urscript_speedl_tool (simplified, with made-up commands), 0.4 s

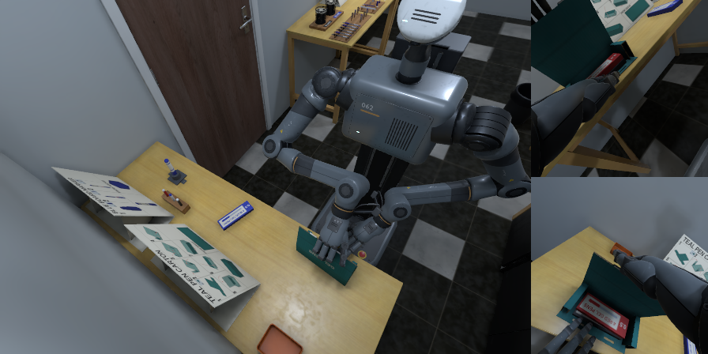R 140 865 313, 6 100 -8, -62 -2 -78, 0, tips 67 95 80, 27 80 105, 6 85 111, -16 79 106. L 249 1030 409, -12 99 1, 86 10 51, 29, tips 58 -103 74, 33 -143 97, 6 -155 99, -22 -145 95. Base. Camera 1021, -8 81 58, 99 10 0

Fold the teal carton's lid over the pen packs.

right: speedl(in_tool([-0.012, -0.126, 0.075, 0.14, -0.01, 0.00]), a=5)
right: rq_move(255)
right: set_thumb([0.000, 0.000, 0.000])
right: set_index([-0.001, 0.003, 0.000])
right: set_middle([0.000, 0.000, 0.000])
right: set_ring([0.000, 0.000, 0.000])
left: speedl(in_tool([0.000, 0.000, 0.000, 0.00, 0.00, 0.00]), a=5)
left: rq_move(218)
left: set_thumb([0.000, 0.000, 0.000])
left: set_index([0.000, 0.000, 0.000])
left: set_middle([0.000, 0.005, 0.004])
left: set_ring([0.000, 0.003, 0.006])
set_base([0.000, 0.000, 0.000])
